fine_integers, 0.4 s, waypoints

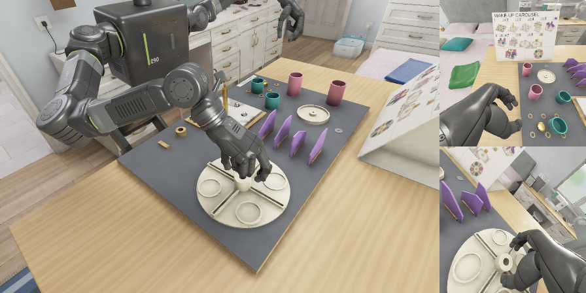R 630 -203 954, 0 0 -100, 96 27 0, 58, tips 15 10 124, 24 83 126, 7 83 126, -10 41 66, -22 40 59. L 410 365 1061, -2 -54 -84, -93 -30 22, 26, tips 15 -26 125, 24 -67 126, 6 -67 125, -10 -40 66, -21 -39 59. Base. Camera 839 -500 1341, -51 55 -66, 76 65 -5
63009,-20290,95442,18985,24963,14,5816,1478,998,12443,2400,8298,12553,664,8330,12554,-984,4072,6639,-2181,3956,5918,40978,36459,106065,21698,-14779,4080,2633,1521,-2594,12459,2388,-6736,12569,622,-6718,12536,-964,-3996,6606,-2123,-3886,5946,0,0,0

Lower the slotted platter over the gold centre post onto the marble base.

63034,-20221,95488,18924,25035,212,5838,1492,978,12441,2397,8313,12554,660,8336,12552,-984,4071,6645,-2166,3958,5927,44143,34811,103752,20741,-14734,4611,2675,1512,-2557,12477,2390,-6730,12570,618,-6780,12537,-968,-3987,6602,-2101,-3979,5881,12,-5,1
